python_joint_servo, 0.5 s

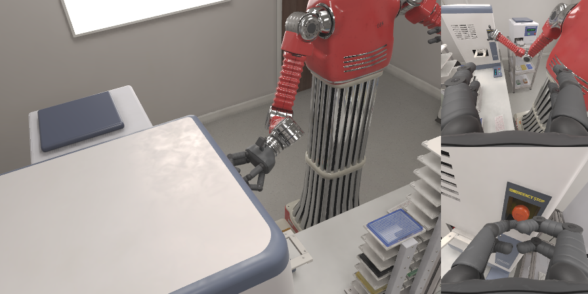R joints 11 23 28 103 -36 -69 120, 432 -736 1291, 26 -93 -27, -92 -32 23, 0, tips 0 0 147, 18 11 108, -18 11 108, -18 -12 108. L joints 41 43 -18 121 -56 78 -129, 354 94 1471, -21 -93 -29, -97 23 -1, 126, tips 18 74 147, 18 -74 147, -18 -74 147, -18 74 147. Torso joints 738. Camera 1167 -1024 2047, -74 26 -62, 40 91 -9
right.servo_j([0.198, 0.405, 0.489, 1.804, -0.627, -1.209, 2.095])
right.gripper.move(0.000)
right.move_thumb(0.000, 0.000, 0.147)
right.move_index(0.018, 0.011, 0.108)
right.move_middle(-0.018, 0.011, 0.108)
right.move_ring(-0.018, -0.012, 0.108)
left.servo_j([0.712, 0.753, -0.318, 2.105, -0.969, 1.360, -2.253])
left.gripper.move(0.126)
left.move_thumb(0.018, 0.074, 0.147)
left.move_index(0.018, -0.074, 0.147)
left.move_middle(-0.018, -0.074, 0.147)
left.move_ring(-0.018, 0.074, 0.147)
torso.move(0.738)

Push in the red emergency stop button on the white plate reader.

right.servo_j([0.198, 0.408, 0.492, 1.806, -0.622, -1.210, 2.089])
